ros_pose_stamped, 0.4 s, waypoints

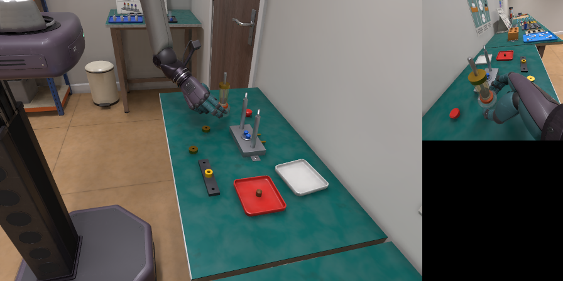R 526 45 66, 74 -3 -68, -4 -100 0, 43, tips 15 17 124, 24 76 125, 6 74 125, -10 43 56, -22 42 51. Base. Camera 306 -677 485, 21 78 -59, 97 -23 5
pose: {position: {x: 0.5261, y: 0.0448, z: 0.0661}, orientation: {x: 0.916, y: -0.016, z: 0.402, w: 0.008}}
gripper: {position: 0.0430}
thumb: {thumb_x: 0.0155, thumb_y: 0.0170, thumb_z: 0.1244}
index: {index_x: 0.0241, index_y: 0.0762, index_z: 0.1253}
middle: {middle_x: 0.0063, middle_y: 0.0738, middle_z: 0.1254}
ring: {ring_x: -0.0103, ring_y: 0.0431, ring_z: 0.0557}
little: {little_x: -0.0221, little_y: 0.0418, little_z: 0.0508}
base: {forward: 0.0000, left: 0.0000, turn_left: 0.000}

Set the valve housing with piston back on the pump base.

pose: {position: {x: 0.5288, y: -0.0578, z: 0.0666}, orientation: {x: 0.916, y: -0.017, z: 0.401, w: 0.008}}
gripper: {position: 0.0291}
thumb: {thumb_x: 0.0176, thumb_y: 0.0311, thumb_z: 0.1223}
index: {index_x: 0.0235, index_y: 0.0690, index_z: 0.1243}
middle: {middle_x: 0.0062, middle_y: 0.0677, middle_z: 0.1240}
ring: {ring_x: -0.0106, ring_y: 0.0433, ring_z: 0.0556}
little: {little_x: -0.0217, little_y: 0.0418, little_z: 0.0507}
base: {forward: 0.0000, left: 0.0001, turn_left: 0.000}
